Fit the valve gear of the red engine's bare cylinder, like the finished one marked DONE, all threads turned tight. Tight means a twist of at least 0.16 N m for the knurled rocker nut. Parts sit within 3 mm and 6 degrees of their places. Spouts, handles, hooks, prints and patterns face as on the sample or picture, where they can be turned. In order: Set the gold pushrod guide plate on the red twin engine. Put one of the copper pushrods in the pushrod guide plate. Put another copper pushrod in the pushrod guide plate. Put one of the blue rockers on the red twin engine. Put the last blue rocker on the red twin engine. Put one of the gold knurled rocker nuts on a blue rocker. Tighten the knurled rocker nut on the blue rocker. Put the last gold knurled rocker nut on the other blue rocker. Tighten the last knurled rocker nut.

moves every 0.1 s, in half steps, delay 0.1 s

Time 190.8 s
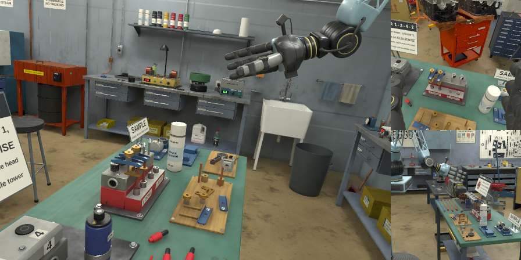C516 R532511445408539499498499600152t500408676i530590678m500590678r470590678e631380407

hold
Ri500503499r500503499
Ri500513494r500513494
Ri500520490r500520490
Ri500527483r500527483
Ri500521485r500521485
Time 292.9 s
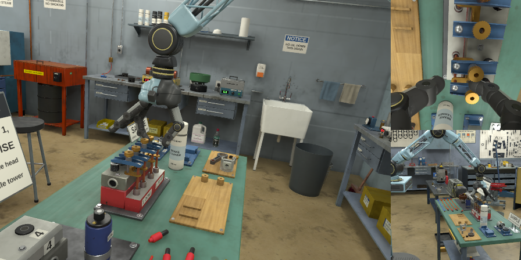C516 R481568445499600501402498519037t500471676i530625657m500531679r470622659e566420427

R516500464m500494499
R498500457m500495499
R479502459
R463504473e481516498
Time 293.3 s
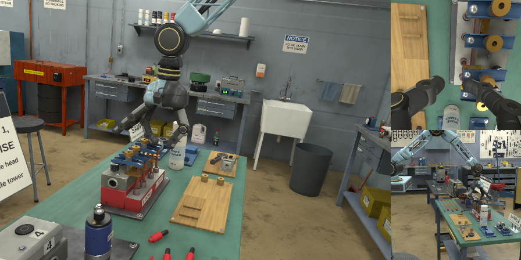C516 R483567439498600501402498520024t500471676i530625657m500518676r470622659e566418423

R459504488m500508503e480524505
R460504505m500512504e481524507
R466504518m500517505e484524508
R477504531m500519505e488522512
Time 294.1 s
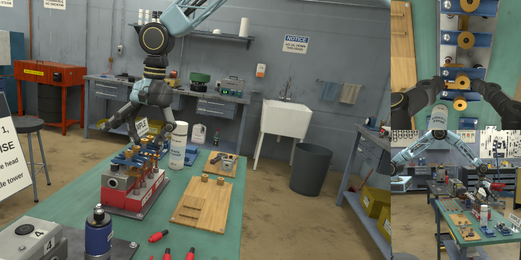C516 R475568445499600501402499519040t500471676i530625657m500534680r470622659e563424427

R528500509m500493499
R531500496m500495499
R533500485m500496499
R528502474m500495499
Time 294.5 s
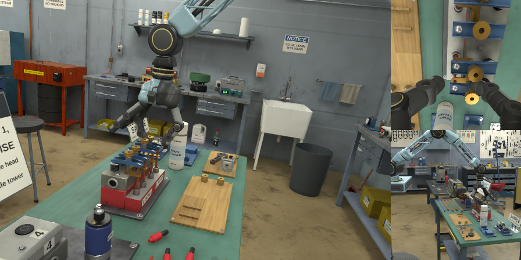C516 R480568446499600501402498519037t500471676i530625657m500531679r470622659e566422428

R518500463m500494498
R499502459m500496499
R480504461
R465504477
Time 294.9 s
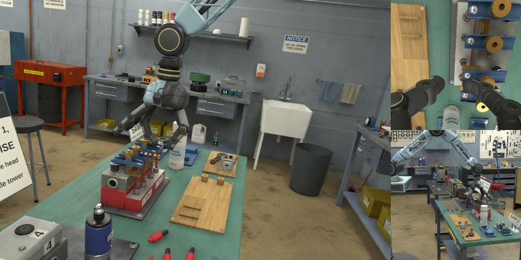C516 R483568439498600501402498520025t500471676i530625657m500519676r470622659e567418425

R458504491m500509503
R460504503m500513504
R466504516m500518505
R477504531m500518504
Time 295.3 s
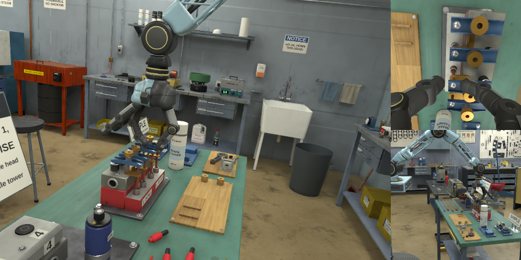C516 R476568437499600501402499518025t500471676i530625657m500518676r470622659e563421423

R490502540m500514503
R504500538
R513500527m500497500
R521500517m500493499
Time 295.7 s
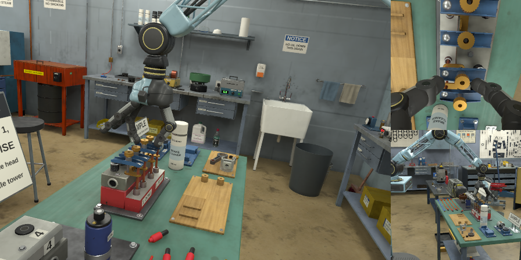C516 R475568445499600501402499519040t500471676i530625657m500534679r470622659e563424427

R528500509
R534500497m500496499
R535500486m500495499
R528502474m500494498
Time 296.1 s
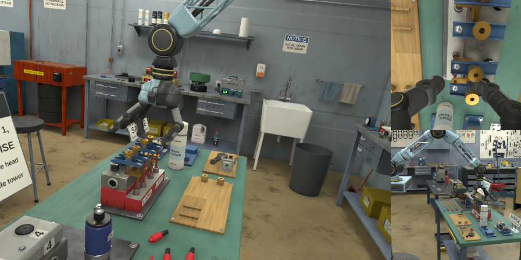C516 R481568446499600501402498519037t500471676i530625657m500531679r470622659e565422427

R516500464m500493498
R497500460
R480502461
R466504474m500505502
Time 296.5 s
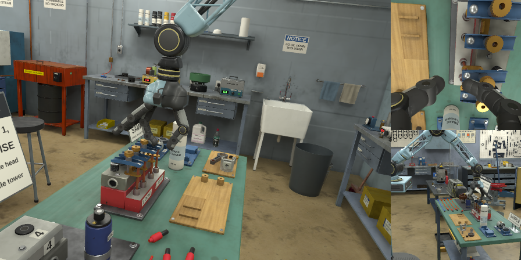C516 R483568440498600501402498520025t500471676i530625657m500519675r470622659e567418424

R459504488m500509503
R460504503m500513504e481526511
R464504517m500517505e486528517
R469506532m500517505e486528517
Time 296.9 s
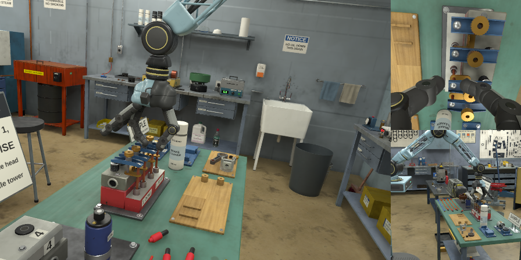C516 R475568437499600501402499518028t500471676i530625657m500522677r470622659e562422424

R475506540m500514503
R482504528m500506501
Rm500497499
Rm500494499
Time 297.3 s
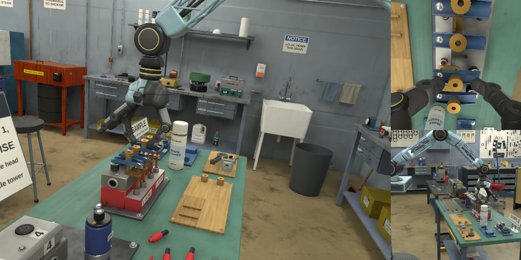C516 R471569443499600500402499519039t500471676i530625657m500533679r470622659e560426427

Rm500494499
hold
R508496494
R515492491
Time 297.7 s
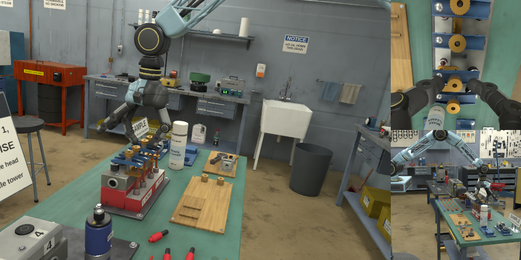C516 R472569443499600501402499519034t500471676i530625657m500528679r470622659e561426426

R521492502
R521498517
R524500520m500497499
R532500512
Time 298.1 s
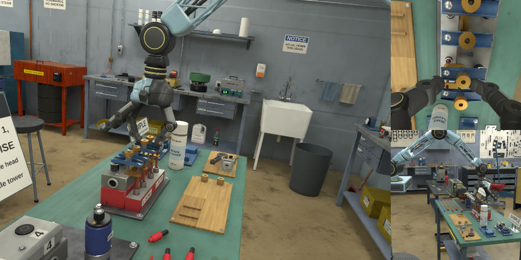C516 R475568444499600501402498519037t500471676i530625657m500531679r470622659e563424426

R538500496m500494498
R538502482m500490498
R531502468m500486497
R517502457499498498500m500486497
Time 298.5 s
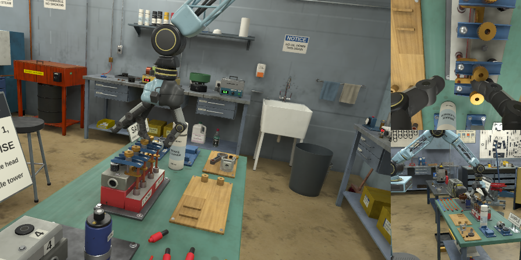C516 R483568445498600501402498520040t500471676i530625657m500534679r470622659e566420427

R495502452m500489497
R477502464
R468502484m500501501
R464500494m500505502
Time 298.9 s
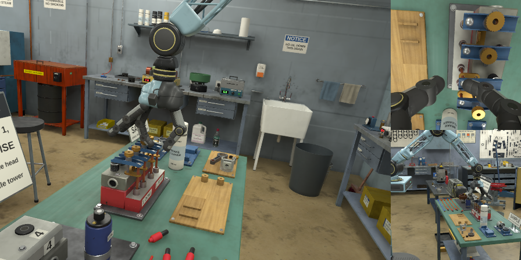C516 R481568436499600501402499519026t500471676i530625657m500520676r470622659e565418423

R466500507m500507502
R469500519m500509502
R482500528m500508502
R494500534m500507502
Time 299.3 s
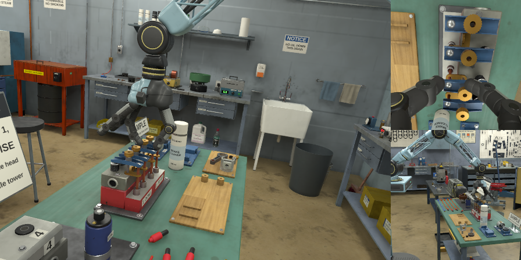C516 R474568439499600501402499519033t500471676i530625657m500527678r470622659e561423424

R507500534
R518500529
R526500519m500499500
R531500505m500497499
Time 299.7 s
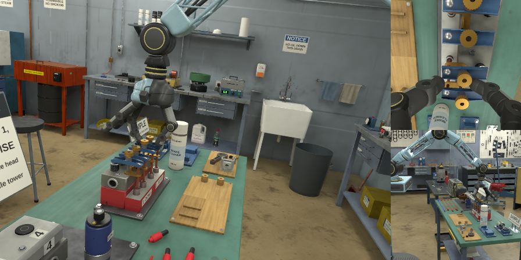C516 R476568445499600501402499519038t500471676i530625657m500532679r470622659e562424426

R536500492m500495499
R537500481m500492498
R534488473m500487497
R520474471499494498500m500485497
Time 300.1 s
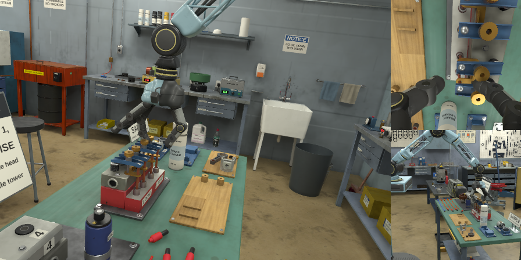C516 R483568445499600501402499520040t500471676i530625657m500534679r470622659e566420426

R479468483499474498500m500493499
R439476502499450498500m500500501e489530525
R431496508499436498500m500503501e481546535
R447510505500430500500e481548535
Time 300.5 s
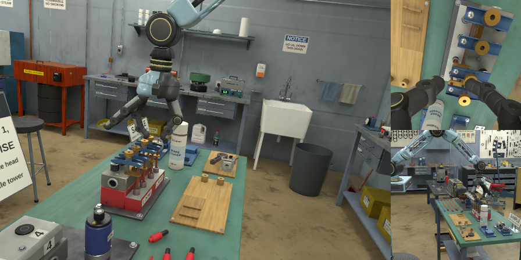C516 R476562441499600501400500495031t500471676i530625657m500525678r470622659e567419426

R472518502500434500500e490536531
R490524502500444500500e497528528
R498524501501458502500e498520521
R500520500501472502500
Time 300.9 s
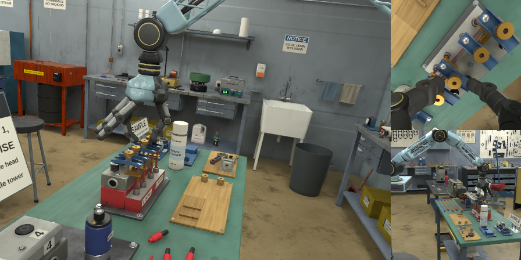C516 R471567442500600500412500452033t500471676i530625657m500527678r470622659e564428433

R502510499500486500500
hold
hold
hold
R500500500501530502500
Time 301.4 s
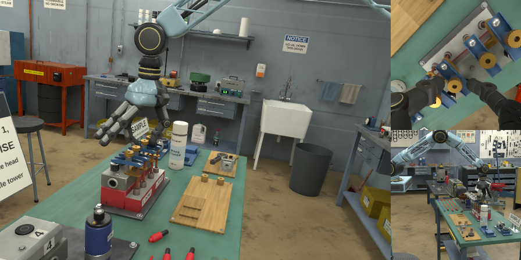C516 R471568442500600501417500444033t500471676i530625657m500527678r470622659e564430435

R500500500501560502500
R499498498501570502500
R500500500498570501500
R500500500498572501500
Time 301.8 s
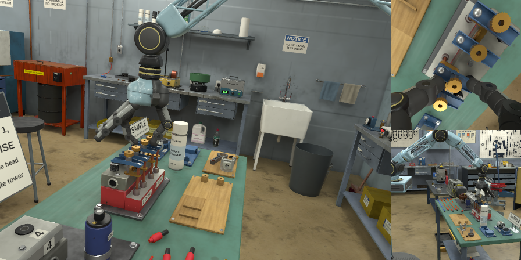C516 R471568442499600501403499475033t500471676i530625657m500527678r470622659e562427430

R502500499500566500500
R510498498500540500500
R517496499500514500500
R521496512
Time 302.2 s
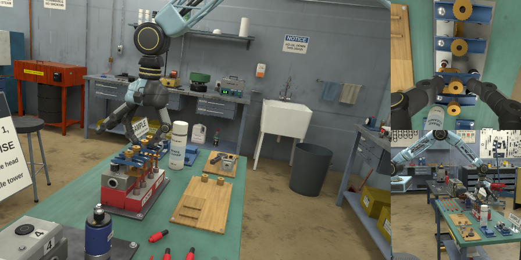C516 R472568442499600501402499520033t500471676i530625657m500527678r470622659e561424425

R520498519
R524500518500500500500m500497499
R527500512m500495499
R532500498e519486509
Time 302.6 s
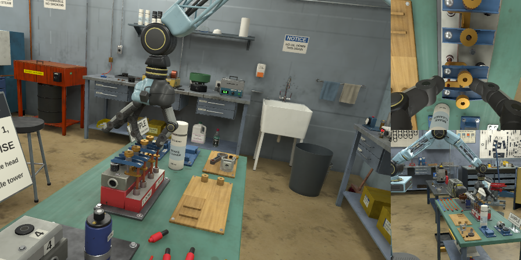C516 R476568445499600501402499520037t500471676i530625657m500531679r470622659e563423426

R535500490m500492498
R533486485m500490497
R519472484500494500500m500489497
R481470487500472500500
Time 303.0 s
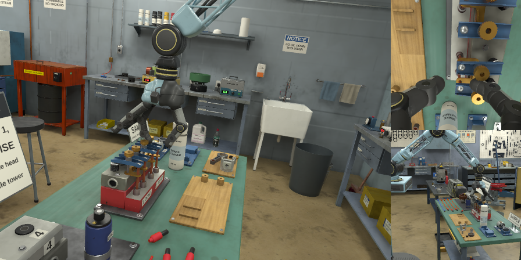C516 R483566444498600501402498520033t500471676i530625657m500527678r470622659e568418426

R445480495499448498500m500500501
R435496497501432497500m500504501
R452510496501428497500m500504501
R477518498500436500500
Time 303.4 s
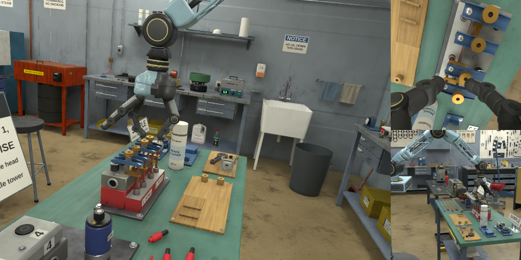C516 R473563442499600501402499481031t500471676i530625657m500525678r470623659e565424430

R492526502501446502500
R500524500501460502500
R499516498500474500500
R500510500500488500500
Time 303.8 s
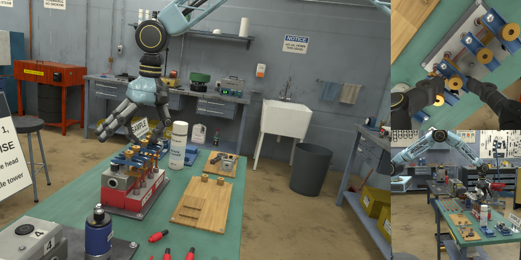C516 R471567442499600501414499449032t500471676i530625657m500526678r470623659e564428434

R500504500500496500500
hold
hold
R500498500500480500500t500501500m500499500r500502498
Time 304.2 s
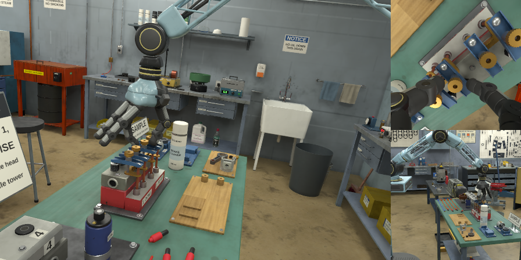C516 R471569442499600501417500444033t500471676i530625657m500526678r470623659e564429435

R500498500500464500500t500504499i500499501m500494499r500501499
R503498501500472500500t500501500i500500499m500499500r500502498
Rt500504500i500500499m500497500
Rt500504501i500501499m500497501
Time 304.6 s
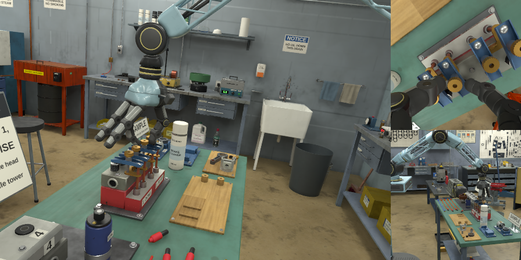C516 R472568442499600501428500431028t500472675i530624658m500523677r470621660e565430436

Rt500504500
Rt500505500m500496500
Rt500505500m500495500
Rt500505498i500499501m500492497
Rt500516493i500494505m500475489r500500499
